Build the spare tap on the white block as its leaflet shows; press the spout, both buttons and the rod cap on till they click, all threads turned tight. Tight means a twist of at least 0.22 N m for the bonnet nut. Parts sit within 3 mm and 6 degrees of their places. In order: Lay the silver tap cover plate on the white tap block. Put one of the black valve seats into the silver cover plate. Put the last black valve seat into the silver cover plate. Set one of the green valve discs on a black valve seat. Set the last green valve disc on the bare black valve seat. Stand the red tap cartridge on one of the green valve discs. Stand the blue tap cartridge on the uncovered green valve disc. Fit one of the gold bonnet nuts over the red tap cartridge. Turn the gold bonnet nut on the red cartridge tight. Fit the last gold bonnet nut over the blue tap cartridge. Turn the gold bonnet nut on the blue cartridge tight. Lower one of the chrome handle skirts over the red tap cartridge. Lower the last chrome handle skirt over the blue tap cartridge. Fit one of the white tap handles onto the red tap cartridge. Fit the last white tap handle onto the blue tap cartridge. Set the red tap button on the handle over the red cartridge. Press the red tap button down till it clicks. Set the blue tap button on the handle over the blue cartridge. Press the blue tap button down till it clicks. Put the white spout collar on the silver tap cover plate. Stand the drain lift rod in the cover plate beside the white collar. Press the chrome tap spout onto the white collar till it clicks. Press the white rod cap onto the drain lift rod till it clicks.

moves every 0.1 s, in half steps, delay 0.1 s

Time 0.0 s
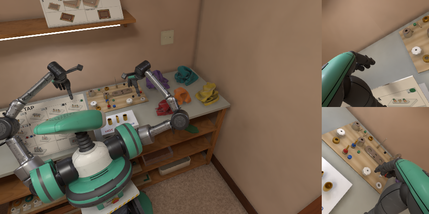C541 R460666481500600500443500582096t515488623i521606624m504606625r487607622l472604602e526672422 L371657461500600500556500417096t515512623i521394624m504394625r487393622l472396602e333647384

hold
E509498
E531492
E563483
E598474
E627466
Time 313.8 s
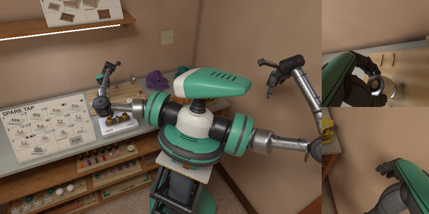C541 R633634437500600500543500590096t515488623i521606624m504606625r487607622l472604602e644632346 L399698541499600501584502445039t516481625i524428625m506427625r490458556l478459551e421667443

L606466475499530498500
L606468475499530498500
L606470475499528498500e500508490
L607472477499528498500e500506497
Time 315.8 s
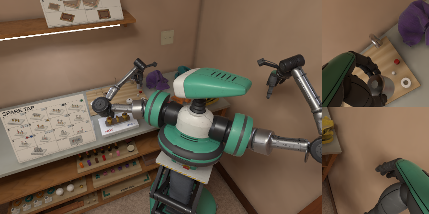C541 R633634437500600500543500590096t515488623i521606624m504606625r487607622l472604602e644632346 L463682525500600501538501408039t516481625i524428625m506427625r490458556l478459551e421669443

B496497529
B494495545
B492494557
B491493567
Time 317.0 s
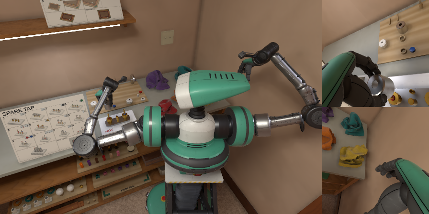C541 R610634466500600500496500600096t515488623i521606624m504606625r487607622l472604602e661632391 L418682466499600500577501436039t516481625i524428625m506427625r490458556l478459551e418669373

hold
hold
hold
hold
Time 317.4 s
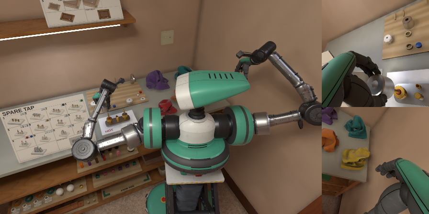C541 R608634467500600500495500600096t515488623i521606624m504606625r487607622l472604602e661632393 L417682464499600500578501437039t516481625i524428625m506427625r490458556l478459551e419669371

hold
hold
E487504
E460512
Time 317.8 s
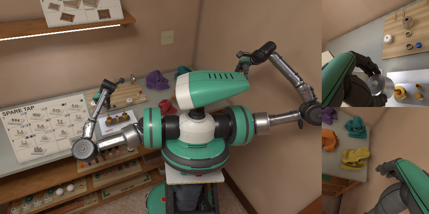C541 R609634467500600500495500600096t515488623i521606624m504606625r487607622l472604602e661632393 L417682464499600500578501437039t516481625i524428625m506427625r490458556l478459551e419669371

E425523
E393533
E374539
E373539
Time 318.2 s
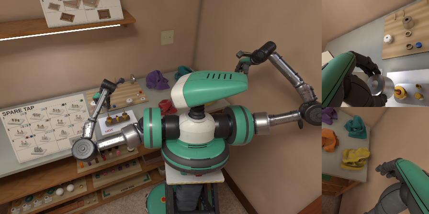C541 R609634467500600500495500600096t515488623i521606624m504606625r487607622l472604602e661632393 L417682464499600500578501437039t516481625i524428625m506427625r490458556l478459551e419669371

E390534
E423524
hold
hold
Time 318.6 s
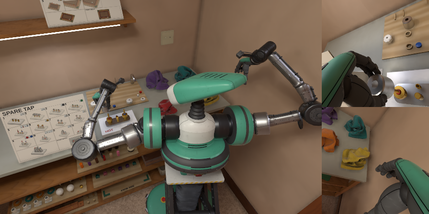C541 R609634467500600500495500600096t515488623i521606624m504606625r487607622l472604602e661632393 L417682464499600500578501437039t516481625i524428625m506427625r490458556l478459551e419669371

hold
hold
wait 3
L500500500500502500500
L502502501500504500500
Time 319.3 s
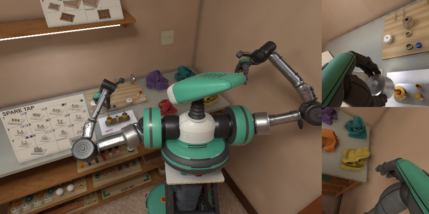C541 R609634467500600500495500600096t515488623i521606624m504606625r487607622l472604602e661632393 L417682464499600500578501437039t516481625i524428625m506427625r490458556l478459551e419669371

L503504502500508500500
L506508502500514500500
L504512501500520500500
L504514501500522500500
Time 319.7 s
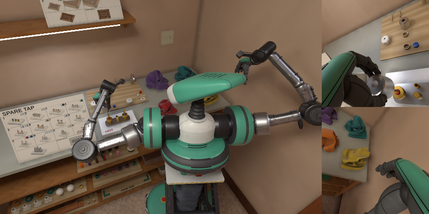C541 R609634467500600500495500600096t515488623i521606624m504606625r487607622l472604602e661632393 L417684464499600500573501431039t516481625i524428625m506427625r490458556l478459551e420669369

L502514501501522498500
L502512501501518498500
L500508500500512500500
L500504500500508500500
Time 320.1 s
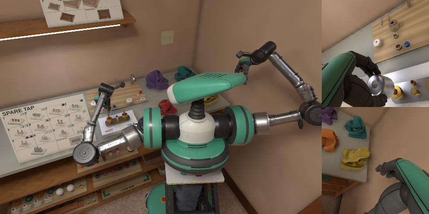C541 R609634467500600500495500600096t515488623i521606624m504606625r487607622l472604602e661632393 L418687465500600500563500422039t516481625i524428625m506427625r490458556l478459551e421671366

L500502500
Lt500481496m499510497r500499499
hold
hold
L500506500499500502500
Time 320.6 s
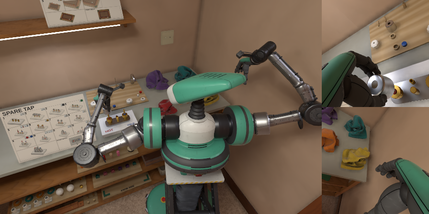C541 R609634467500600500495500600096t515488623i521606624m504606625r487607622l472604602e661632393 L418687465500600500561500420039t515481625i524428625m506427625r490457556l478459551e421671366

L502514501498500503500
L502524501
L500532500499500502500
L500544500e508508483
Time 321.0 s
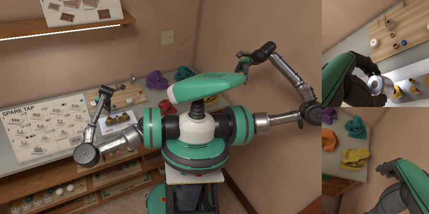C541 R609634467500600500495500600096t515488623i521606624m504606625r487607622l472604602e661632393 L418690465499600499561500420039t515481625i524428625m505427625r490457556l478459551e422670365

L501552498e510510485
L500554500
L500550500
L500546500
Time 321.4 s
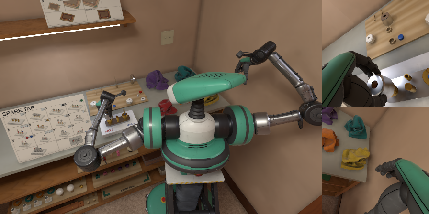C541 R609633467500600500495500600096t515488623i521606624m504606625r487607622l472604602e661632393 L418701465498600499561500420039t515481625i524428625m505427625r490457556l478459551e424671362

L500538500
L500532500
L501524498
L500514500
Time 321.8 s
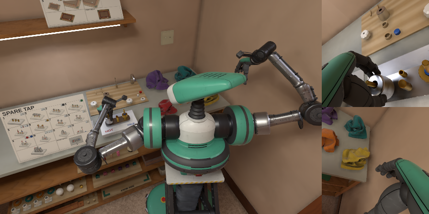C541 R609634467500600500495500600096t515488623i521606624m504606625r487607622l472604602e661632393 L418709465498600499561500420039t515481625i524428625m505427625r490457556l478459551e425670360

L500510500
hold
hold
hold
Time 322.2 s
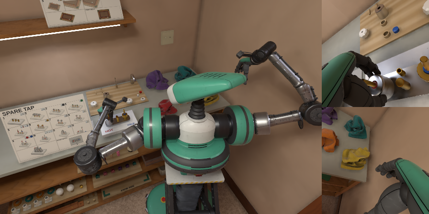C541 R609634467500600500495500600096t515488623i521606624m504606625r487607622l472604602e661632393 L418711465498600499561500420039t515481625i524429625m505427625r490457556l478459551e425670360

L500500500t500486497i499506499m500507498
Lt500495500i500502500m500502500
L500496500t500501500i500499500m500499500
L500490500t500501500i500499500m500499500
L500476500t500501500i500498500m500498500
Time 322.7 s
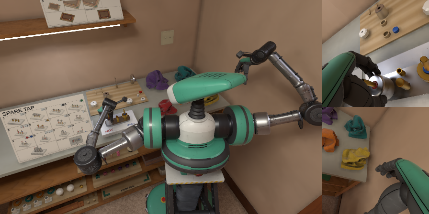C541 R609634467500600500495500600096t515488623i521606624m504606625r487607622l472604602e661632393 L418710465498600499561500420042t515483625i524428626m505426626r490457556l478459551e425670360

L500462500t500502500i500498500m500498500e497508508
L500446500t500505500i500493500m500494500r500501501l500501501
L499436502t500507500i500490500m500492500r500503503l501502503
L495428513r500502506l500502505
